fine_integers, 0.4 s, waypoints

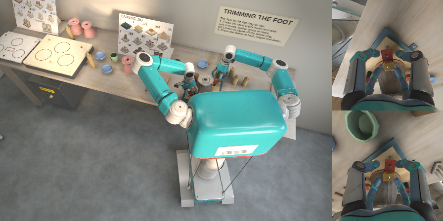R 475 -67 103, -5 13 -99, -98 21 7, 49, tips 0 -31 123, 31 0 123, 0 31 123, -32 0 123. L 373 148 102, 6 -12 -99, 47 88 -8, 50, tips 0 32 123, 31 0 123, 0 -31 123, -31 0 123. Base. Camera -471 360 1256, 52 -3 -86, -7 -100 0
47466,-6697,10267,-19366,24059,2024,4886,0,-3110,12301,3083,0,12275,0,3117,12298,-3156,0,12278,37257,14782,10185,7287,29648,-1631,4957,0,3155,12313,3089,0,12318,0,-3141,12297,-3107,0,12282,0,0,0

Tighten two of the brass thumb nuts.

47256,-6345,8704,-20660,22886,2019,4864,0,-3134,12307,3053,0,12231,0,3095,12314,-3165,0,12272,37334,14351,8707,5635,30046,-1646,4995,0,3106,12321,3123,0,12327,0,-3174,12305,-3059,0,12308,-2,0,-1
